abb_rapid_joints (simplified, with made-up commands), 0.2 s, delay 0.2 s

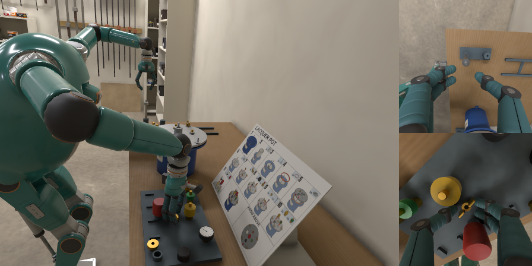R joints 62 85 -65 104 -98 65 -19, 433 -399 31, 1 -1 -100, -57 -82 0, 30, tips 0 -23 145, 12 24 146, -12 24 146. L joints 94 108 -74 115 -75 83 28, 395 423 249, 1 0 -100, 100 -1 1, 34, tips 0 26 145, 12 -25 147, -12 -25 146. Torso joints 433. Base. Camera 296 -1024 561, 27 89 -37, 96 -26 9
T_ROB_R: MoveAbsJ [61.5,85.2,-65.0,104.4,-98.4,65.0,-18.6], v10, fine, tool0;
T_ROB_R: g_MoveTo 30.3;
T_ROB_R: Set_thumb [0.0,-23.5,144.7];
T_ROB_R: Set_index [11.5,23.8,146.1];
T_ROB_R: Set_middle [-11.5,24.2,146.0];
T_ROB_L: MoveAbsJ [94.4,108.5,-74.3,115.4,-75.2,82.9,28.3], v10, fine, tool0;
T_ROB_L: g_MoveTo 34.2;
T_ROB_L: Set_thumb [0.0,26.1,145.4];
T_ROB_L: Set_index [11.5,-25.2,146.8];
T_ROB_L: Set_middle [-11.5,-25.1,146.1];
Set_torso [433.5];
Set_base [0.0,0.0,0.0];

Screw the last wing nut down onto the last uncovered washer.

T_ROB_R: MoveAbsJ [61.6,85.0,-65.0,103.8,-98.3,65.1,-18.9], v20, fine, tool0;
T_ROB_R: g_MoveTo 18.0;
T_ROB_R: Set_thumb [0.0,-16.9,145.6];
T_ROB_R: Set_index [11.5,17.2,146.6];
T_ROB_R: Set_middle [-11.5,17.5,146.7];
T_ROB_L: g_MoveTo 34.0;
T_ROB_L: Set_thumb [0.0,25.8,145.5];
T_ROB_L: Set_index [11.5,-25.4,146.1];
T_ROB_L: Set_middle [-11.5,-25.4,146.2];
